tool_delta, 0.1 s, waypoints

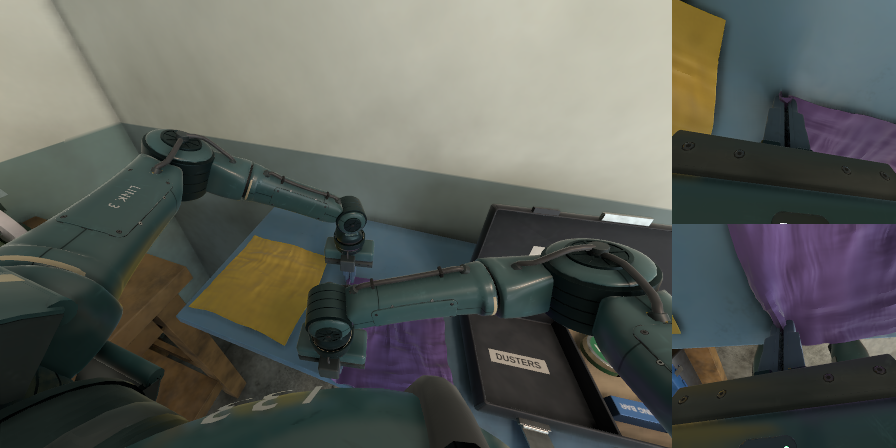R -1 518 172, 4 100 0, 99 -4 -15, 2. L 35 518 382, 4 100 0, 99 -4 -16, 2. Base. Head 20 41. Camera 531, 0 66 75, 100 0 0

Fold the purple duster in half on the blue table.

R500504492501500500498 L500503492501499500498 B500500500 E499500
